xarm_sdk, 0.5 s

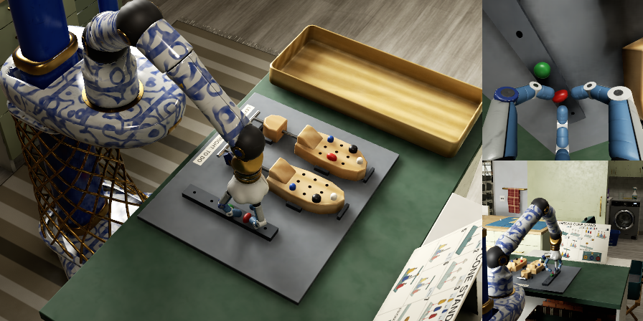R 553 -117 35, 1 4 -100, 85 52 3, 29, tips 0 -22 133, 20 11 133, -19 11 133. Base. Camera 1097 -1032 1357, -36 58 -73, 84 54 1
arm.set_servo_cartesian([552.8, -116.7, 34.8, 178.5, -1.8, 121.6])
arm.set_gripper_position(171)
arm.move_thumb(0.0, -22.3, 132.7)
arm.move_index(19.6, 11.0, 132.5)
arm.move_middle(-19.4, 10.8, 132.7)
base.move(0.0, 0.0, 0.0)

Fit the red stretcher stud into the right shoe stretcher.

arm.set_servo_cartesian([552.8, -116.9, 24.6, 178.4, -1.8, 121.6])
arm.move_thumb(0.0, -21.5, 132.7)
arm.move_index(19.7, 11.1, 132.5)
arm.move_middle(-19.5, 10.3, 132.6)
base.move(-0.1, -0.2, 0.0)
